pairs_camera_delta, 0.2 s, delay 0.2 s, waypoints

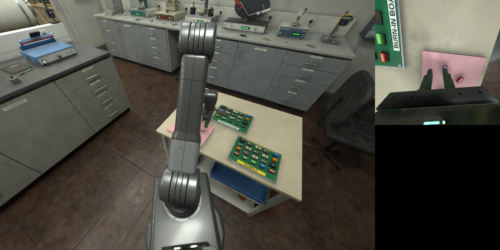R 129 -4 902, 1 66 75, -37 70 -61, 25. Base. Camera 737, 0 -66 -75

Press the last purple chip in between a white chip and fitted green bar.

position x=-24 y=+20 z=-2 rotation rx=-0.1 ry=-1.4 rz=-0.8 | base forward=+0 left=+0 turn_left=+0.0
